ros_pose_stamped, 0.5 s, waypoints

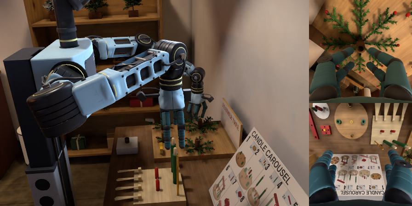R 377 -328 355, 0 0 -100, 0 100 0, 112, tips 19 -66 131, 19 66 131, -19 66 131, -19 -66 131. L 571 292 91, 0 0 -100, -71 -70 0, 29, tips 19 23 130, 19 -22 130, -19 -22 130, -19 22 130. Base. Camera 305 -1038 752, 4 92 -39, 100 -6 -5
right_pose: {position: {x: 0.3766, y: -0.3275, z: 0.3554}, orientation: {x: 0.000, y: -1.000, z: 0.000, w: 0.001}}
right_gripper: {position: 0.1117}
right_thumb: {thumb_x: 0.0186, thumb_y: -0.0659, thumb_z: 0.1312}
right_index: {index_x: 0.0186, index_y: 0.0657, index_z: 0.1312}
right_middle: {middle_x: -0.0186, middle_y: 0.0657, middle_z: 0.1312}
right_ring: {ring_x: -0.0186, ring_y: -0.0657, ring_z: 0.1312}
left_pose: {position: {x: 0.5708, y: 0.2921, z: 0.0908}, orientation: {x: 0.923, y: -0.386, z: -0.002, w: 0.001}}
left_gripper: {position: 0.0288}
left_thumb: {thumb_x: 0.0186, thumb_y: 0.0234, thumb_z: 0.1305}
left_index: {index_x: 0.0186, index_y: -0.0216, index_z: 0.1303}
left_middle: {middle_x: -0.0186, middle_y: -0.0216, middle_z: 0.1303}
left_ring: {ring_x: -0.0186, ring_y: 0.0215, ring_z: 0.1302}
base: {forward: 0.0000, left: 0.0000, turn_left: 0.000}

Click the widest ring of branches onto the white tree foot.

right_pose: {position: {x: 0.3765, y: -0.3276, z: 0.3550}, orientation: {x: 0.000, y: -1.000, z: 0.000, w: 0.001}}
left_pose: {position: {x: 0.5711, y: 0.2926, z: 0.0704}, orientation: {x: 0.926, y: -0.379, z: 0.000, w: 0.000}}
left_gripper: {position: 0.0304}
left_thumb: {thumb_x: 0.0186, thumb_y: 0.0236, thumb_z: 0.1310}
left_index: {index_x: 0.0186, index_y: -0.0229, index_z: 0.1307}
left_middle: {middle_x: -0.0186, middle_y: -0.0229, middle_z: 0.1307}
left_ring: {ring_x: -0.0186, ring_y: 0.0229, ring_z: 0.1307}
base: {forward: -0.0011, left: 0.0006, turn_left: 0.000}
